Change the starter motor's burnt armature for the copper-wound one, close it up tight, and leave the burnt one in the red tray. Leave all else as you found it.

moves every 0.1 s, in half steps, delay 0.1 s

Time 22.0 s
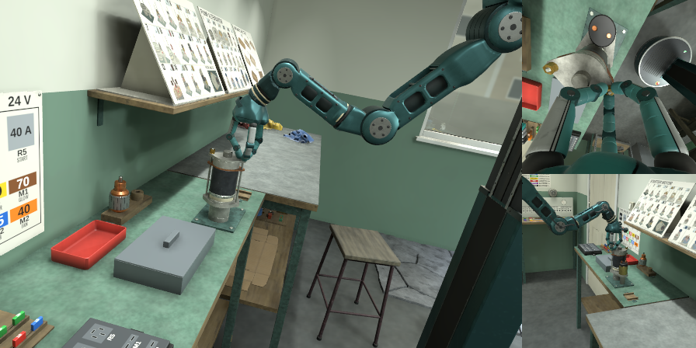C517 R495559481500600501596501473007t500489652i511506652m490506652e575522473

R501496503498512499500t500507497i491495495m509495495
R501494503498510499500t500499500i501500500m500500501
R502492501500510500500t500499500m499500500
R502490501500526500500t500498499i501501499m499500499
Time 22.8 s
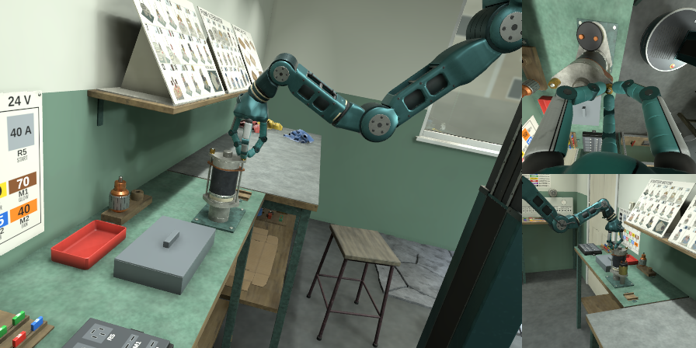C517 R496557482500600500571500430016t500484652i515508652m486508652e570518469

R498500499500612500500
R498500499500612500500t500499500
R500500500501608498500
R500502500503594499500
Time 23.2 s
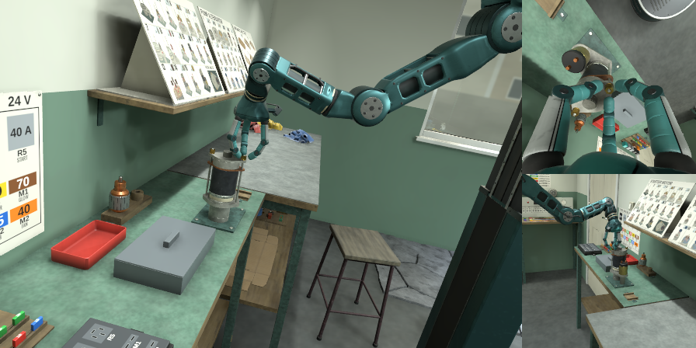C517 R496557482500600499507499400023t500480652i517510652m482510652e562509467

R499506502502576501500
R499508502500566500500
R500506500498550499500
R502502501500524500500
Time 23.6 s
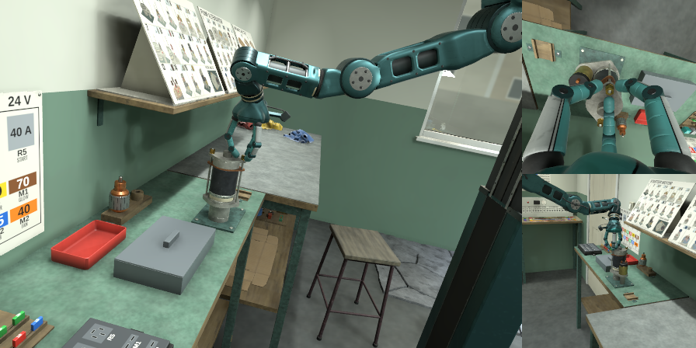C517 R496558482500600500444500417022t500480652i517510652m484509652e550490468

R499502502500506500500m498501501
hold
hold
R500502500m497502502
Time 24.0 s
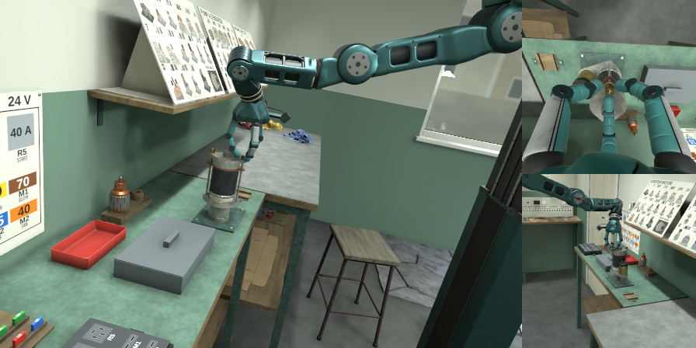C517 R496558482500600500440500420021t500480652i517510652m485509651e550489469

Rm496502502
hold
Rt500505500i496497500m502499501
Rm503498501
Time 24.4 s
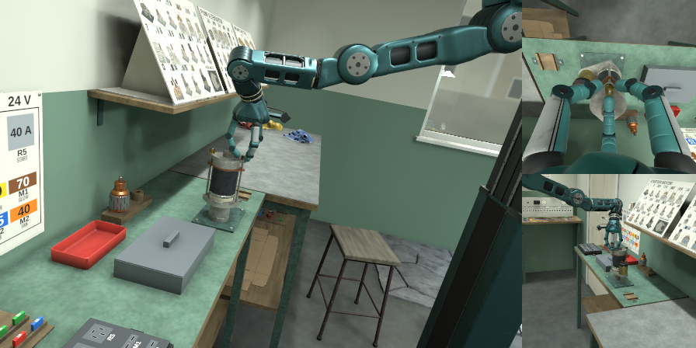C517 R496558482500600500440500420021t500481652i517510653m484509652e550489469

Ri495497500m504498500
Rt500505500i495497500m505497500
Ri499500500m505497500
Rt500502500m502499500
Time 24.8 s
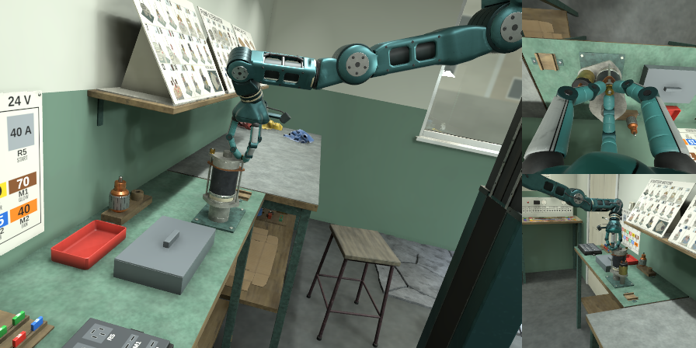C517 R495559482500600500440500420012t500486653i513508654m488507653e550489469

Rt500508496i487493493m511494494
Rt500514491i478487486m519489486
R500500500500484500500t500515491i477487485m521488485
R500500500500458500500i479488486m520489486
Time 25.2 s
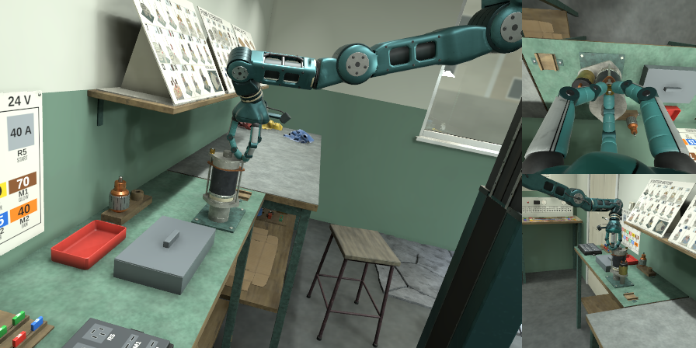C517 R495559482500600500441500419008t500488652i511507652m490506652e550489469

R500498500500430500500
R500498500500406500500
R502498501500394500500t500515491i478487485m520489485
R502498501500388500500t500517490i476486483m523487483
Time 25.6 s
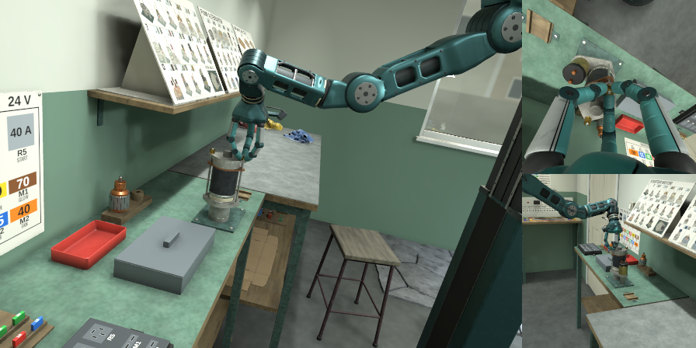C517 R495559482500600500493500400007t500488651i511506652m490506652e558504467

R502500501499386502500t500519489i473485480m526486480
R502498501499386502500t500520488i472484479m527485479
R502498501499388502500
R502500501499388502500
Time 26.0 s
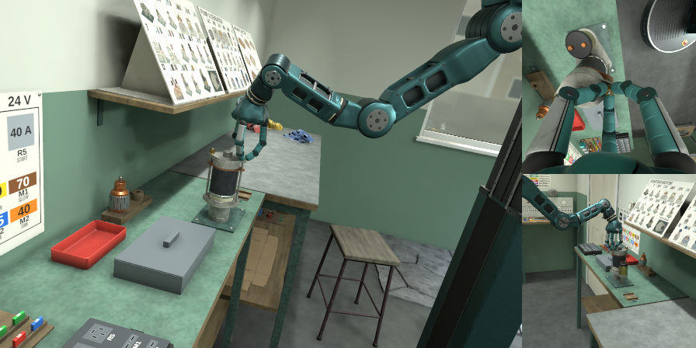C517 R495559481501600500569499428007t500488651i510506652m490506652e570518469

R501498503499408502500
R501498503499452502500
hold
hold
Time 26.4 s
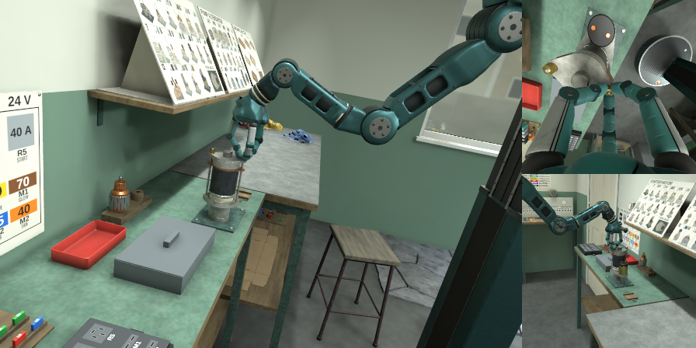C517 R495559481500600500596500473007t500488651i510506652m490506652e575522473

R501498503500506500500t500516491i478487485m522487484
R501496503500512500500t500506497i491495495m509495495
R501494503500510500500t500499500i501500500m499500500
R501492503498510499500t500499500
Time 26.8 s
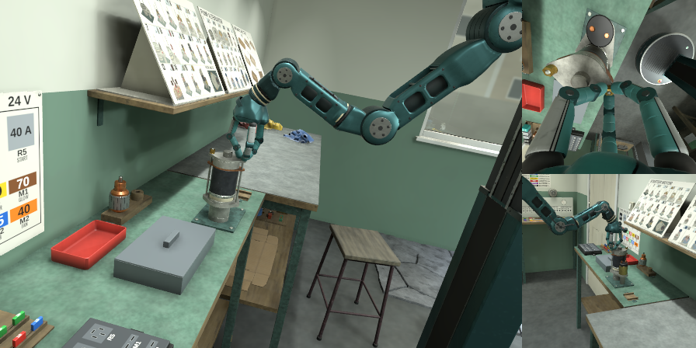C517 R496559482500600500594500467009t500487652i511506652m488507652e575522473

R500490500500526500500t500498500i502501500m499500500
R500492500500548500500t500498500i502501500m500500499
R501496498500576500500t500495500i505503500m497502499
R501500498499600497500i505503500m495503499
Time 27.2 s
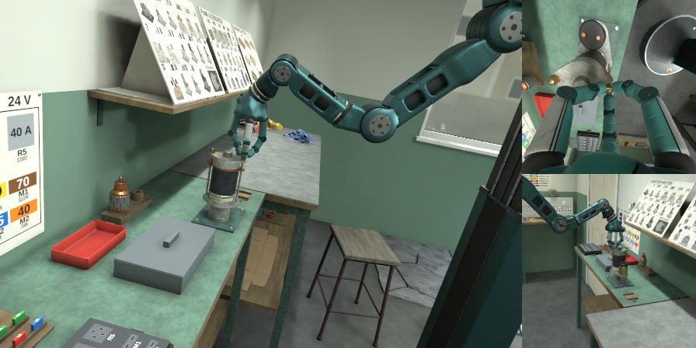C517 R496557482500600500578500437014t500484652i513508652m486508652e572520470

R498500499501610498500t500496501
R498500499501612498500
R498500499500612500500
R500500500502610501500t500499500m500500501
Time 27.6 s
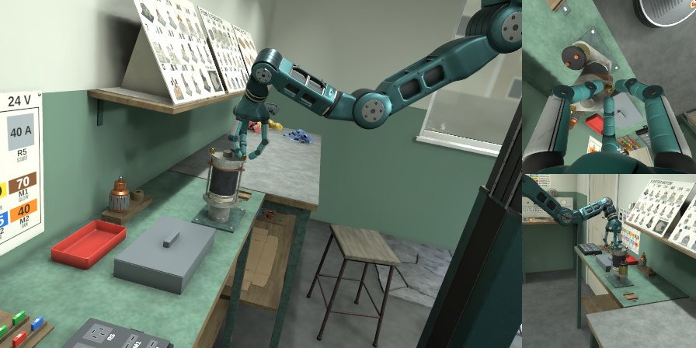C517 R496557482500600499507499400023t500480653i517510652m482510652e562509467

R500502500503594499500
R500504500501576498500
R497508501500566500500
R499506502500548500500
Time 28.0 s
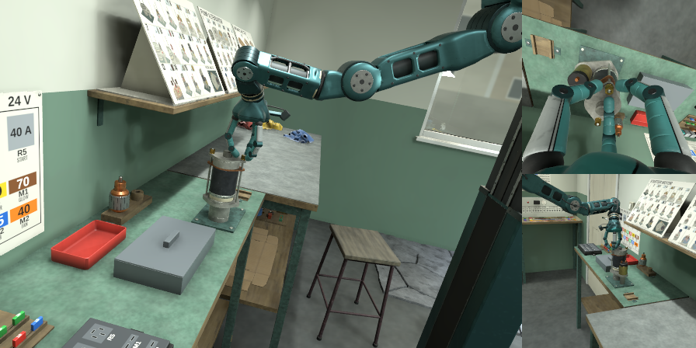C517 R496558482500600500453500412024t500480652i517510652m482510653e554498467

R501502503500524500500
hold
hold
R500502500m499501501
